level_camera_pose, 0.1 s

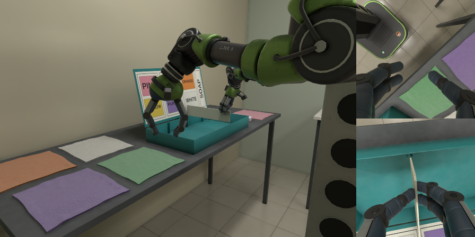R 246 263 1267, -34 93 12, -60 -12 -79, 0, tips 0 -7 144, 12 7 146, -12 7 146. L -34 188 647, -2 100 1, -100 -2 1, 40, tips 0 29 146, 12 -28 146, -12 -28 146. Base. Camera 399, 0 23 97, 100 0 0
R562566567466593512440488421000t500500500i500500500m500500500 L491547412498600501400498501040t500500500i500500500m500500500 B500500500

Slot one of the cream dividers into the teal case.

R562568567466593512440488421000t500524486i500478487m500473483 L491547412498600502400498501040
